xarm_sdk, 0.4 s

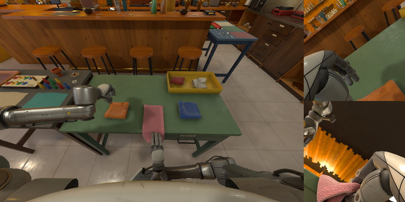R 367 -14 804, 99 3 -11, 11 0 99, 5, tips 16 37 135, 26 56 136, 7 59 137, -11 53 132. L 559 254 933, 18 -1 -98, -98 1 -18, 42, tips 14 -22 134, 25 -79 135, 7 -80 135, -11 -80 131. Base. Head 0 50. Camera 130 1 1415, 64 0 -77, 0 -100 0
right.set_servo_cartesian([367.3, -14.3, 804.1, 96.2, -0.1, 92.0])
right.set_gripper_position(37)
right.move_thumb(16.2, 37.0, 135.3)
right.move_index(25.8, 56.4, 136.4)
right.move_middle(6.6, 59.2, 136.7)
right.move_ring(-10.9, 53.4, 132.1)
left.set_servo_cartesian([559.4, 253.9, 932.6, -169.5, -0.4, -90.6])
left.set_gripper_position(344)
left.move_thumb(13.8, -21.6, 134.2)
left.move_index(24.7, -79.4, 135.4)
left.move_middle(6.8, -80.1, 135.1)
left.move_ring(-11.4, -80.3, 131.3)
base.move(0.0, 0.0, 0.0)
head.move(-0.1, 49.9)

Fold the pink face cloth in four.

right.set_servo_cartesian([370.1, -14.4, 809.6, 99.8, -0.1, 92.0])
right.set_gripper_position(0)
right.move_thumb(18.8, 58.9, 127.4)
right.move_index(22.1, 43.0, 131.1)
right.move_middle(6.0, 50.4, 132.4)
right.move_ring(-10.9, 51.5, 131.1)
left.set_servo_cartesian([559.7, 254.3, 932.6, -169.5, -0.4, -90.6])
left.move_thumb(13.5, -21.8, 134.0)
left.move_index(24.7, -80.0, 135.4)
left.move_middle(6.8, -79.4, 135.1)
base.move(-0.1, 0.0, 0.0)
